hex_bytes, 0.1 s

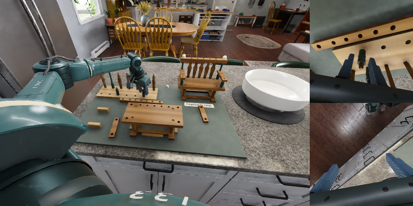R 450 97 -30, 0 100 0, -81 0 59, 110. L -64 443 612, 16 96 21, -81 0 59, 34. Base. Head 36 41. Camera 505, 0 65 76, 100 0 0

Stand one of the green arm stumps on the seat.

800800800800800800000804801806800800800B0D800800800800800
